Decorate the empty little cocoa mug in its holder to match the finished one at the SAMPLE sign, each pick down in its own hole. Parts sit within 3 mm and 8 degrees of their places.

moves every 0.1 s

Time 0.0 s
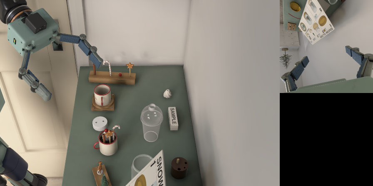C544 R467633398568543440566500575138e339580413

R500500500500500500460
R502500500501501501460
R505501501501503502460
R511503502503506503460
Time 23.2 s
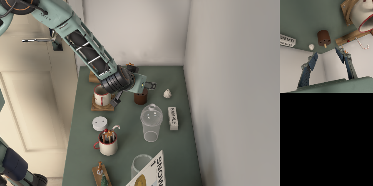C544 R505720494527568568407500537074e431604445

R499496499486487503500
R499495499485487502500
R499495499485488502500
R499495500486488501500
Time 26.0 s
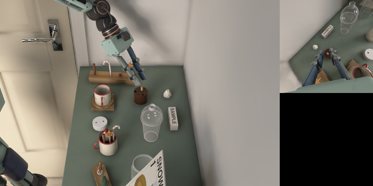C544 R502718498553578467445501416026e393618500

R500502500497496496500
hold
R500500500499499499500
hold
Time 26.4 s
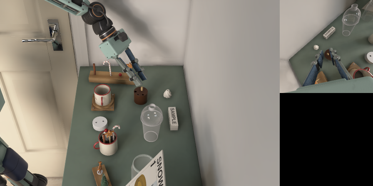C544 R502718498557575467449501414026e390619502

hold
hold
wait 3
R501507499500500501500
R502513498
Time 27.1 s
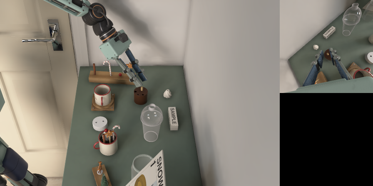C544 R502720498556576467449501414026e391620502

R503515497
R503514498
R502510498
R501505499
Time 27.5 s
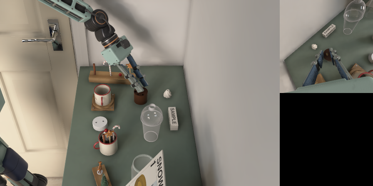C544 R504725497556576467449500414026e393623504

R500502500
hold
R500500500500500501474
hold
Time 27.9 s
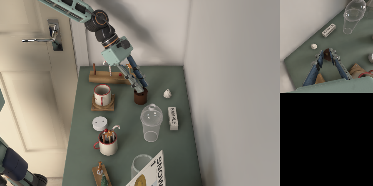C544 R504726497556576467449500414022e393623504

hold
hold
hold
hold
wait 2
